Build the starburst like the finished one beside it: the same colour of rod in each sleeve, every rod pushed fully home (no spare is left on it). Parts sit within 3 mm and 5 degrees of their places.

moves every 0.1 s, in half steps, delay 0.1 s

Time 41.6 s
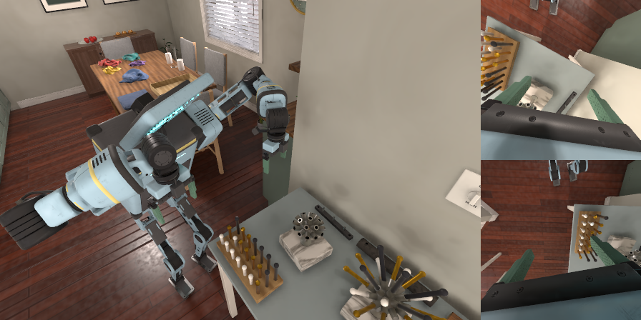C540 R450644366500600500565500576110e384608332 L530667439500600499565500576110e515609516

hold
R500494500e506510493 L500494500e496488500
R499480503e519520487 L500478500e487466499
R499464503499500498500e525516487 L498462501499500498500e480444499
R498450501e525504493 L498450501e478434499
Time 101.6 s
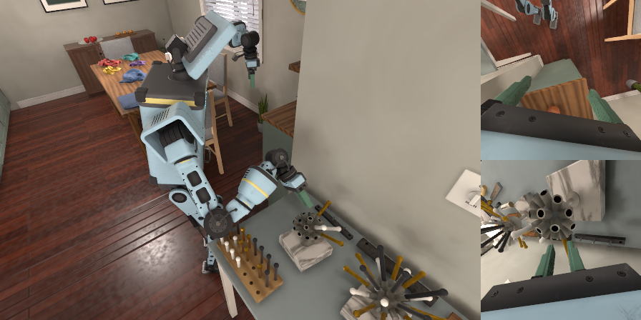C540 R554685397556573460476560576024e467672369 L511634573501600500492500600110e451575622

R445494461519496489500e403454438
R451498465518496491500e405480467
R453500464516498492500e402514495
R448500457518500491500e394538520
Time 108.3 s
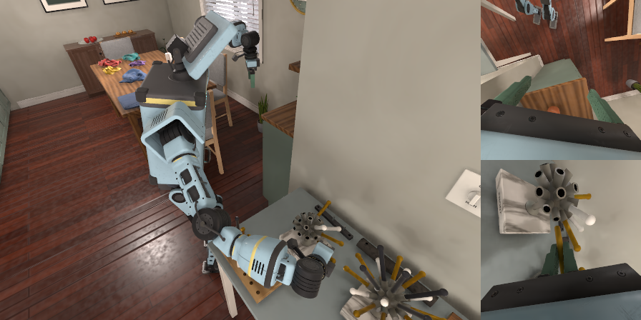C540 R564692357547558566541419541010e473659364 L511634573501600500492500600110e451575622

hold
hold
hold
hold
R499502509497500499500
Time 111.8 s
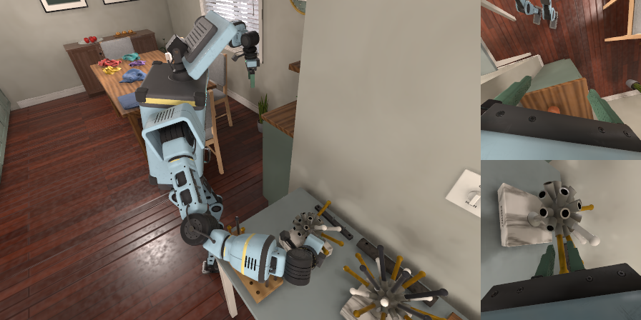C540 R558692363547559566541420543024e463662361 L511634573501600500492500600110e451575622

R447482473485496501500e447470473
R431498485477492502503e428474473
R420506496474490503500e423502488
R413512500472490504500e425528504
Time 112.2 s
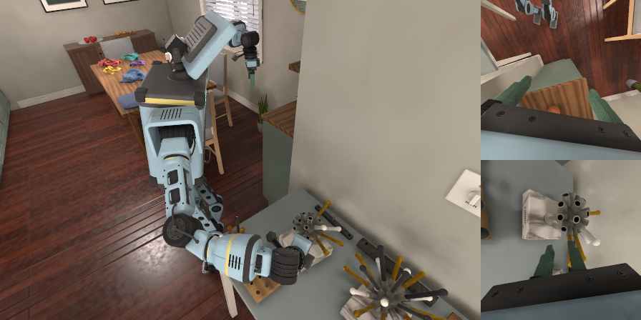C540 R544690359543569558539428557027e449658356 L511634573501600500492500600110e451575622

R408516500469490503500e418526509
R406514500467488504500e417518511
R403518502466488506500
R410518503466488506500
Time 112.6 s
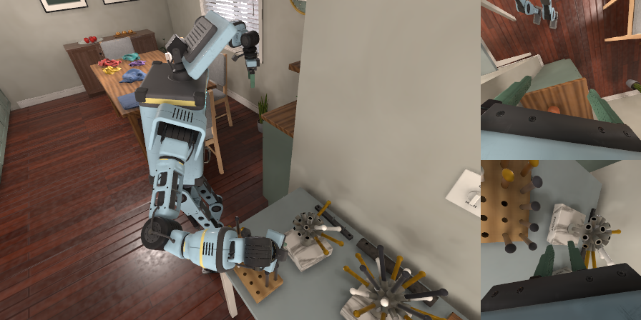C540 R526693360537581545536443574027e435662358 L511634573501600500492500600110e451575622

R413520506465486504500
R415520508465486504500
R418524509466486506500
R422528509468486505500
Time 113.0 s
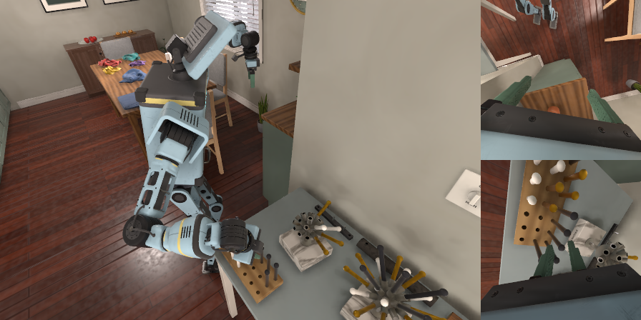C540 R505697361531593522528469591027e414665364 L511634573501600500492500600110e451575622

R428534512468486505500
R435538515470486505500e440510539
R448540515474488503500e452512539
R464540513478490504500
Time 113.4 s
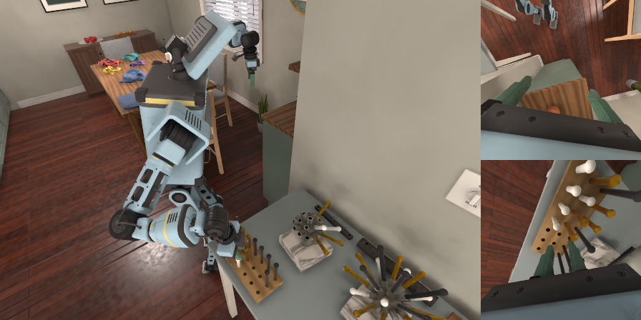C540 R492704364527596505520489597027e403667370 L511634573501600500492500600110e451575622

R480534509484494502500
R493524505490496502500
R498514501
hold
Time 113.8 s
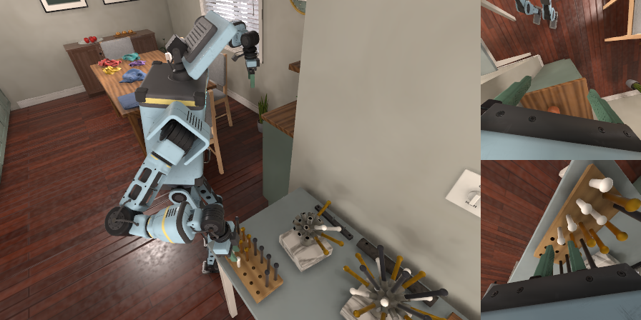C540 R488711365526597496515500599027e398668375 L511634573501600500492500600110e451575622

hold
hold
R500500500
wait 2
R504516500
R509530501
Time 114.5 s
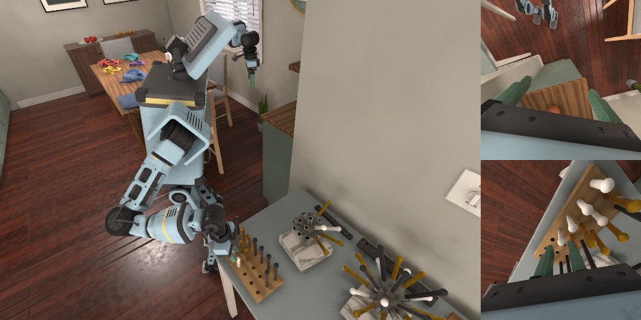C540 R488711365525597496516500599027e398668375 L511634573501600500492500600110e451575622

R511534500498500501500
R510534498
R506526500
R502516499
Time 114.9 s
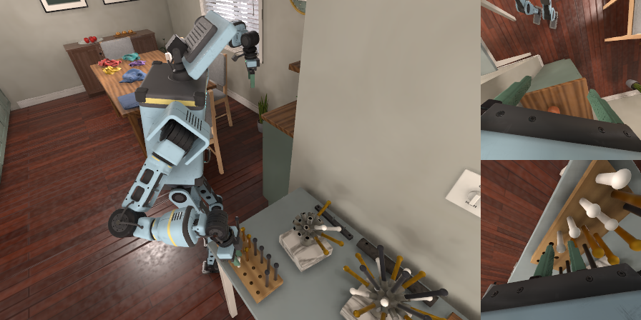C540 R490719365525597495516501599027e399670375 L511634573501600500492500600110e451575622

R502508499
hold
hold
R500500500500500500473
hold
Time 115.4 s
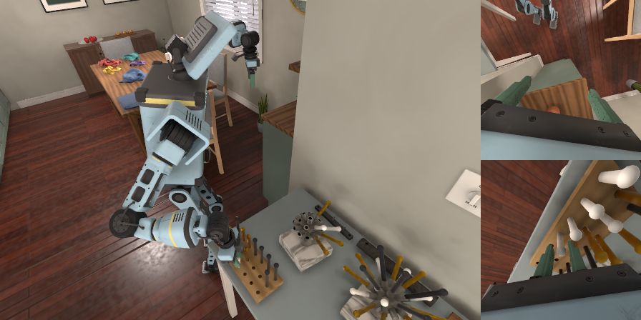C540 R491720365525597495516501599027e400670375 L511634573501600500492500600110e451575622

hold
hold
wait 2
R500482500
R500464500
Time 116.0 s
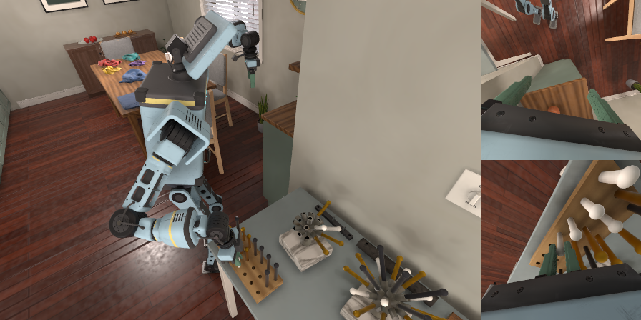C540 R490720365525597495516501599016e400670375 L511634573501600500492500600110e451575622

R500454500503500501500
R499452498504500500500
R502442493513500500500
R501432487521502499500
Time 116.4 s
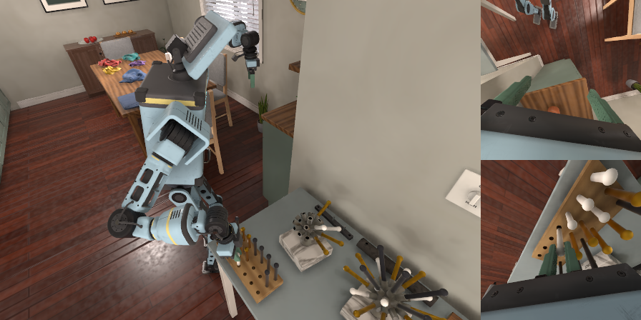C540 R491711365525597497516499599016e400668373 L511634573501600500492500600110e451575622

R505432485527506499500
R510438486532508499500
R518450485533508498500
R525460487535508498500
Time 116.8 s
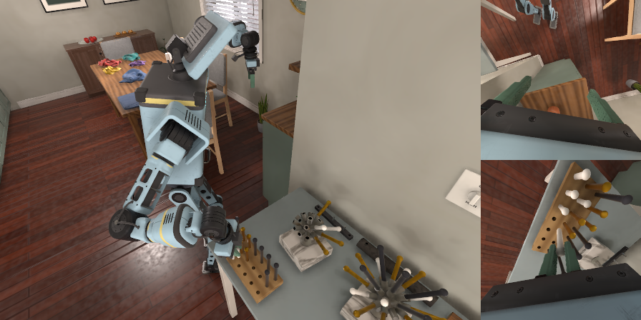C540 R492695362526595518520477595016e406666368 L511634573501600500492500600110e451575622

R533466486535510498500
R539470486533510498500
R546478485533510496500
R553482483533512496500
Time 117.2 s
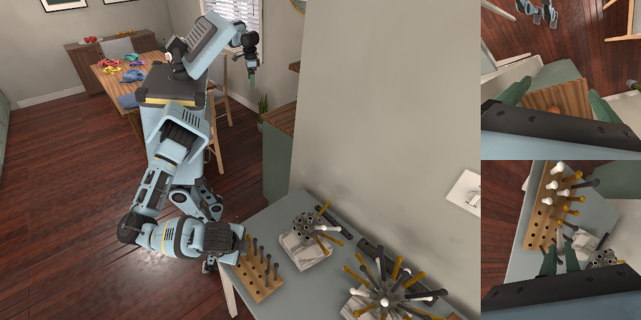C540 R498689359529588537525455586016e414665364 L511634573501600500492500600110e451575622

R559488480533512496500
R565490480533510496500
R574496481535510496500
R579498482533512496500
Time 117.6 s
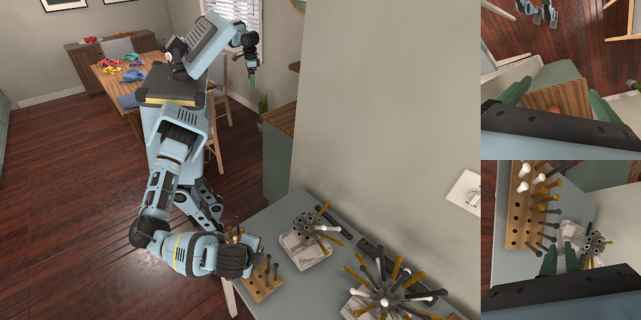C540 R511685355535575556531434569016e426663360 L511634573501600500492500600110e451575622

R585504482533512496500
R588506485532512495500
R585510488530512495500
R581514496526510497500e583494506
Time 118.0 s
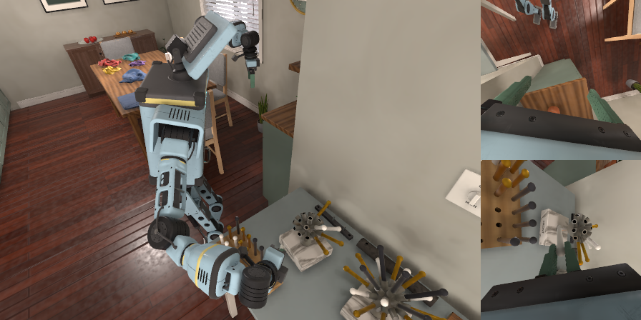C540 R529686351542558570534419547016e443660357 L511634573501600500492500600110e451575622

R572516505522508496500e572498512
R561516516520508497500
R542514521516506498500
R522512520510504498500
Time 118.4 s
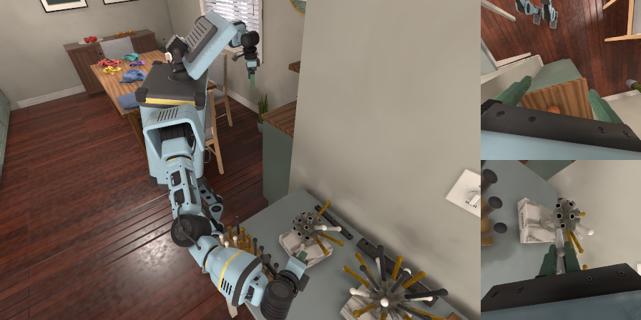C540 R545689352548543576534411529016e459660359 L511634573501600500492500600110e451575622

R509508512
R502502506
hold
hold
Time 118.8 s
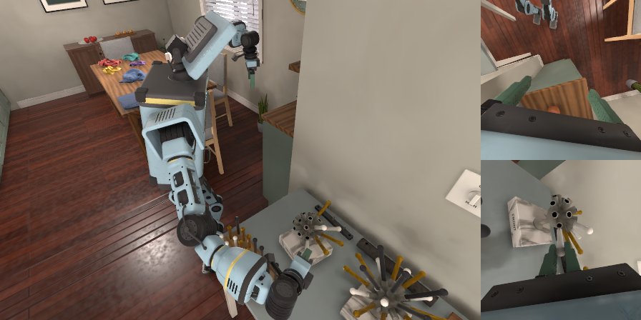C540 R548690354550539577534409524016e461663361 L511634573501600500492500600110e451575622

hold
R502500510498500501500
R503500520
R503502520497500499500
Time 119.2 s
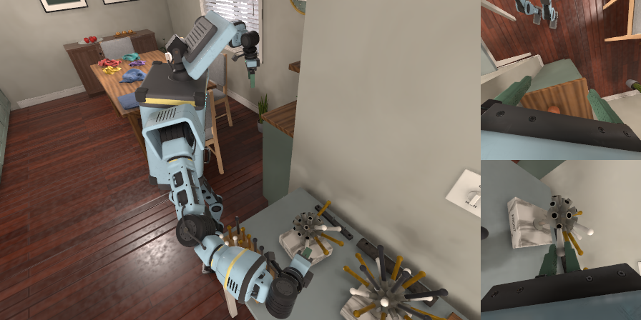C540 R548690357550540577534409525016e460663361 L511634573501600500492500600110e451575622

R503502514
R504504511
R504504511
R504504511
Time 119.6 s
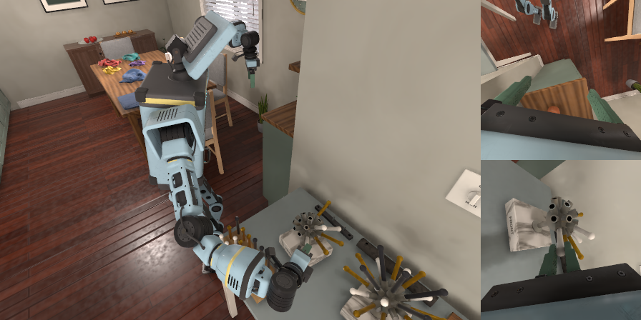C540 R549691359550541577534410526016e459665361 L511634573501600500492500600110e451575622

R504502511
R503502508
R501500504
hold
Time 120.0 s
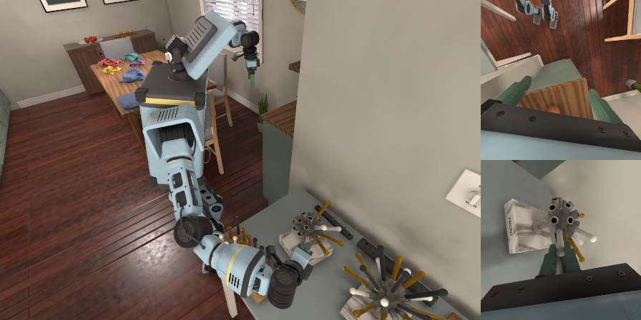C540 R549692361550541577534410526016e458666362 L511634573501600500492500600110e451575622

hold
R503502509
R506506517
R505506519
R504504516
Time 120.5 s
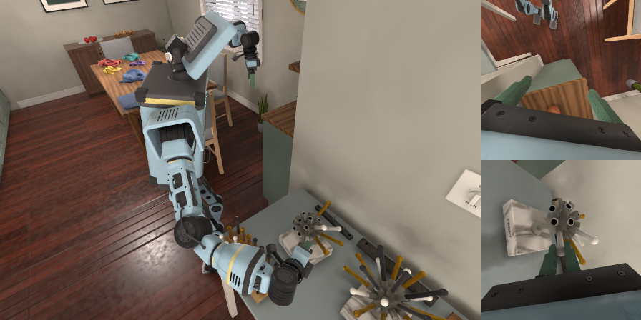C540 R550693363550541577534410526016e458667362 L511634573501600500492500600110e451575622

R504504511
hold
hold
hold
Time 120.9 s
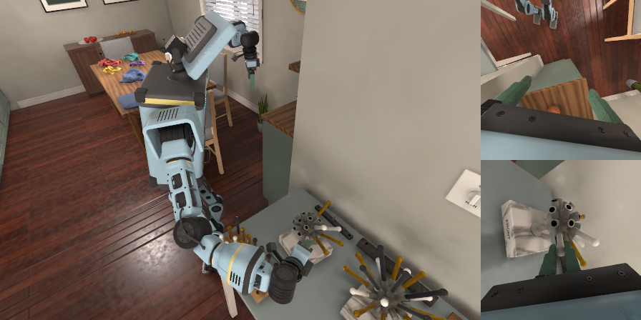C540 R550693364550541576534410526016e457667363 L511634573501600500492500600110e451575622

R503504509501500502511
hold
hold
hold
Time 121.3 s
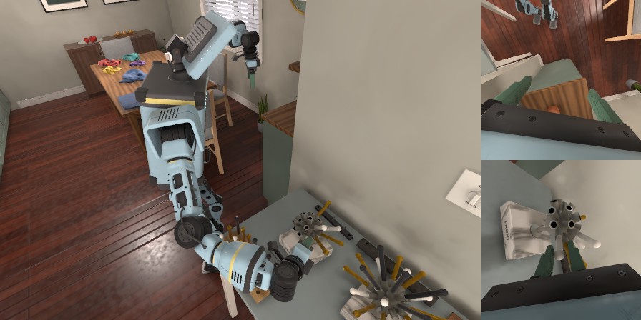C540 R551694366550541577534410526027e458668363 L511635573501600500492500600110e451575622

R492494490
R483488476
R476482464497500499500
R470478458492500501500
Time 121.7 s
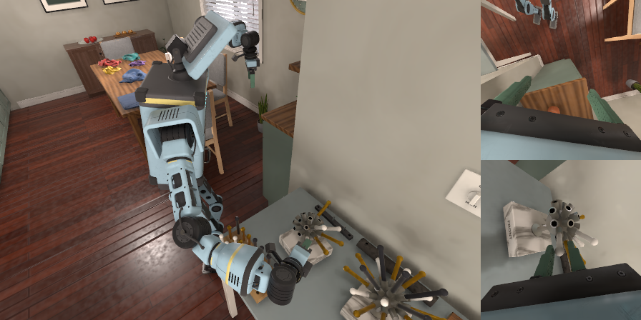C540 R549692362550541577534410526027e457667362 L511634573501600500492500600110e451575622

R463482463484500504500
R459490477476500505500
R458498490470498507500e441470479
R456500495467498508500e442472481
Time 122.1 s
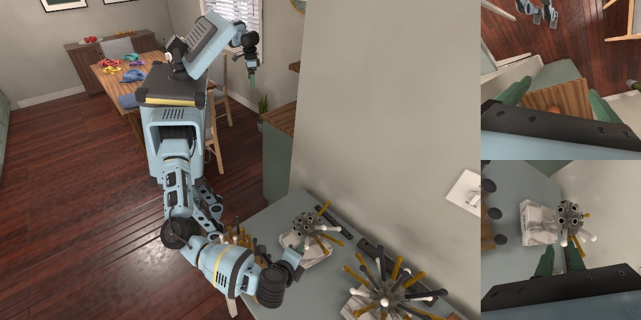C540 R541689356549552570536415538027e450662358 L511634573501600500492500600110e451575622

R458502496464498507500
R460506496464498507500
R464506494464498507500
R466508493466498506500
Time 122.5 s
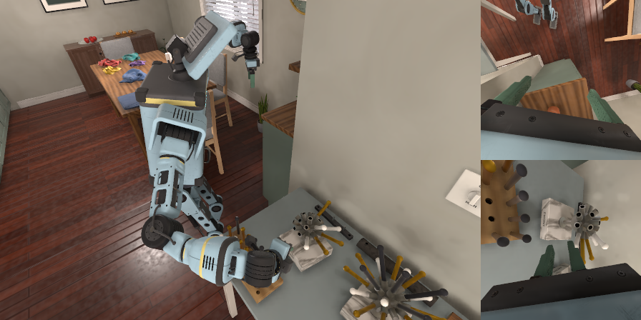C540 R532690355544572554540431560027e438657355 L511634573501600500492500600110e451575622

R466508493464498507500
R468510493464496507500
R469510492465498504500
R469510490465498504500
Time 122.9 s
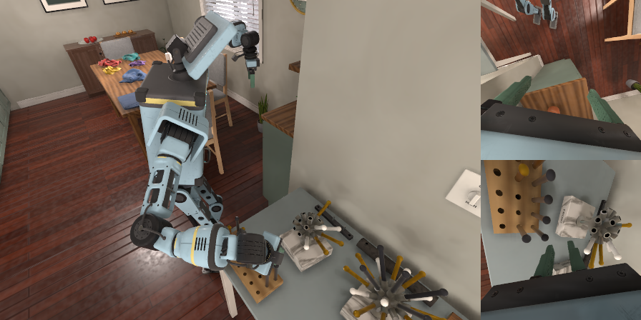C540 R524692353540587530541454579027e428656356 L511634573501600500492500600110e451575622

R470510488464498507500
R470512488464498507500
R470512488465498504500
R472512487465498504500
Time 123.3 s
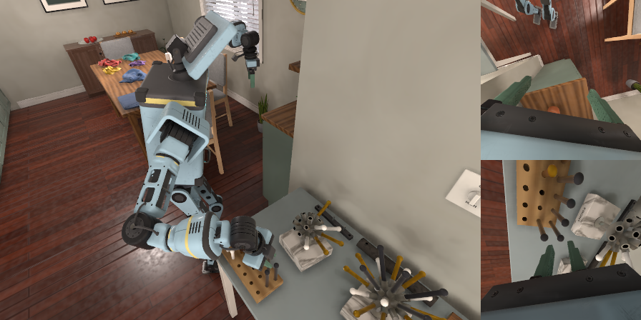C540 R517694350536593506541478589027e421656357 L511634573501600500492500600110e451575622

R476514487469500503500
R483516489474500503500
R491516493482500502500
R496514495487498500500e497492499
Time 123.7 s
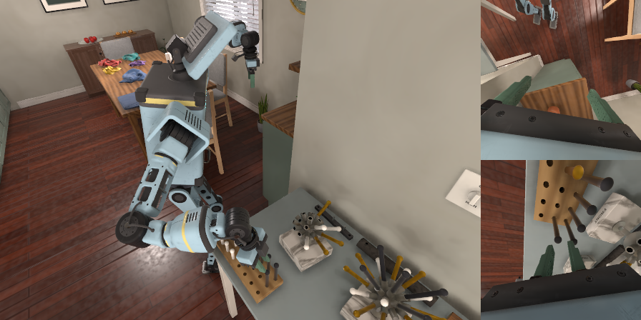C540 R513697348535593488541497591027e417656358 L511634573501600500492500600110e451575622

R499510496494500500500
R500504500498500501500
R500502500
hold
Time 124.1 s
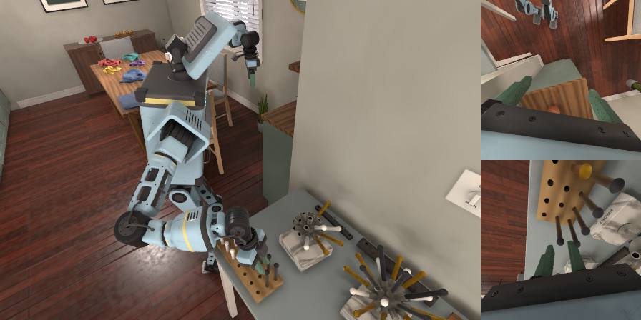C540 R513699348534593485540500592027e417655358 L511635573501600500492500600110e451575622

hold
hold
R506514498498502501500
R511530494496502501500
R512536491
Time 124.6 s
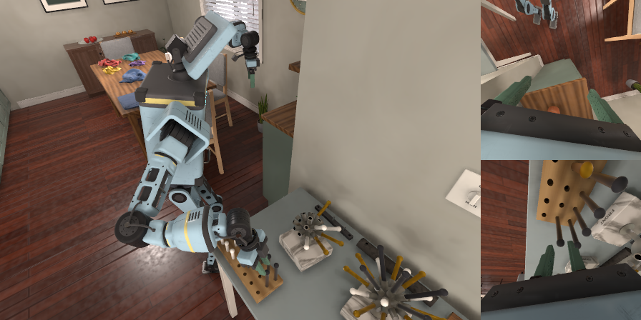C540 R514702347534593484541501591027e418655357 L511634573501600500492500600110e451575622

R512536493
R511528494
R508516497
R504508499
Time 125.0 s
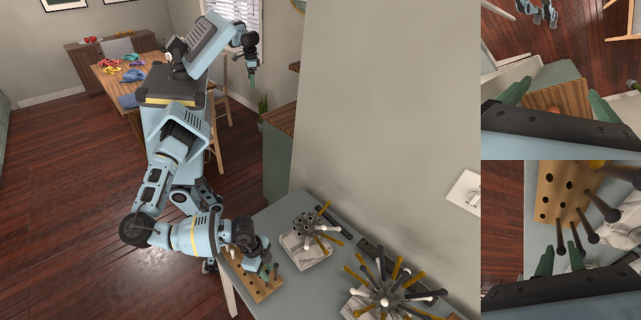C540 R516708346534593483541501591027e420655357 L511634573501600500492500600110e451575622

R500502500
hold
R498500501500500500473
hold
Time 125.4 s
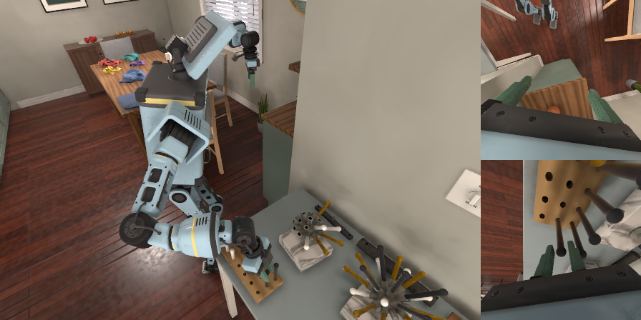C540 R516708346534593483541501591020e420656357 L511634573501600500492500600110e451575622

hold
hold
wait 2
R500482500
R501462502
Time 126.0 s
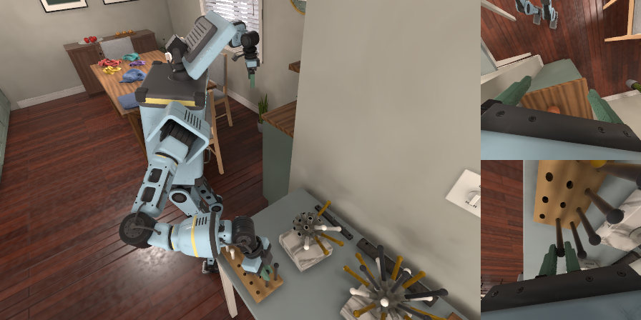C540 R516708346534593483541501591016e420656357 L511634573501600500492500600110e451575622

R501450502
R500444500502500499500
R496430500504500499500
R493416498507498495500
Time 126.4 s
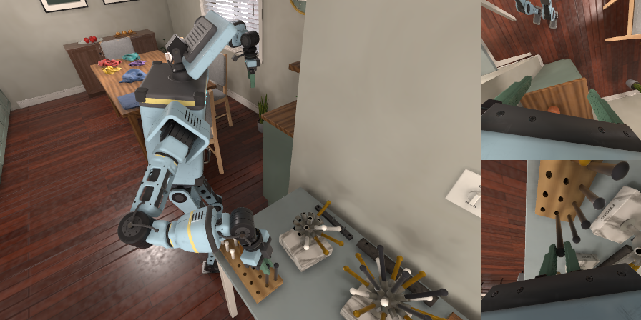C540 R516696346534593484541500591016e420654357 L511634573501600500492500600110e451575622

R489408500512496491500e494496500
R491404505517494489500e497496499
R507420514522492485500e509496497
R529442521524492485500e521500494
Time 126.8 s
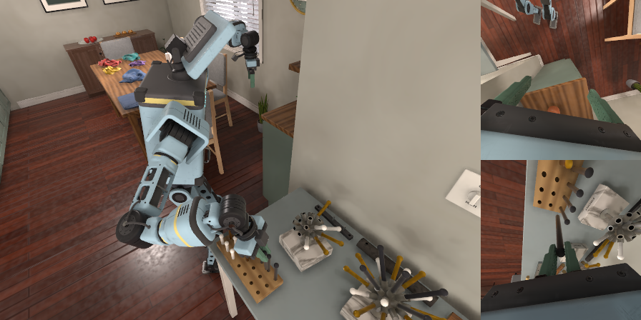C540 R515676347541591495538488592016e420654357 L511634573501600500492500600110e450574622

R553454529527494481500e533496490
R571462536530494478500
R580468539530494478500
R584470537528494477500
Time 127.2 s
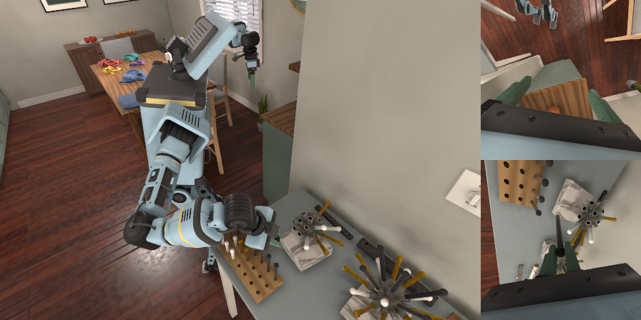C540 R527667354553583517529463588016e426653355 L511635573501600500492500600110e451575622

R573484531525496480500
R556494524520498484500
R537502518513498489500
R520506514508498493500
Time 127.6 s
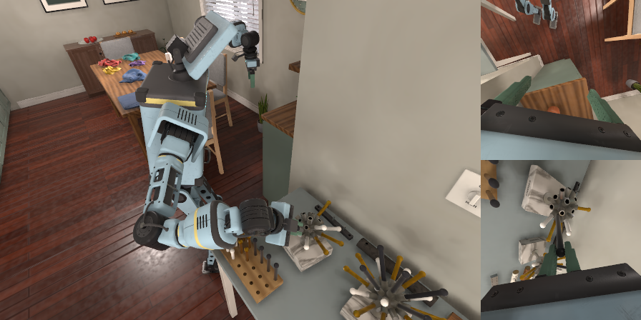C540 R541663360562572532521446581016e434651353 L511634573501600500492500600110e451575622

R507506508
hold
R500500500
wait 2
R507506508
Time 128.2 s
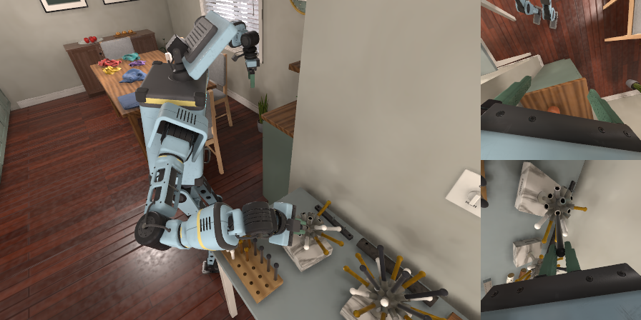C540 R543664362563569534519443580016e435651353 L511634573501600500492500600110e451575622

R514514516
R514514514
R507512508
R505510507
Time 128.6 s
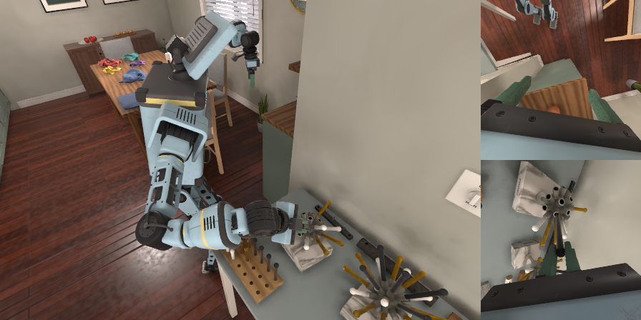C540 R545666364563570534519443580016e436651353 L511634573501600500492500600110e451575622

R505510507
R503512508
R503516509
hold
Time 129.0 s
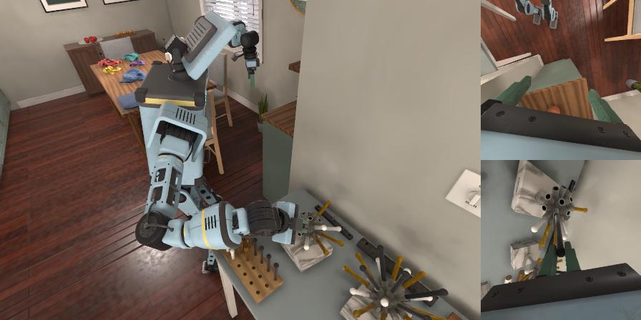C540 R546667365564569533519444580016e436651353 L511634573501600500492500600110e451575622

R505518509
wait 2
R502510506
R500504500e499494498
R498494494e495492498
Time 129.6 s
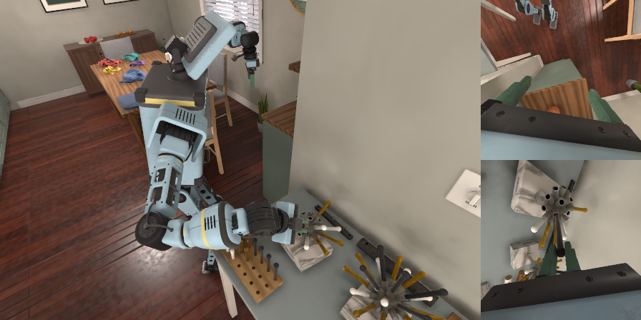C540 R546667365564569533519443580016e436651353 L511635573501600500492500600110e451575622

R495486491
R493484492
R495490493
R499496496
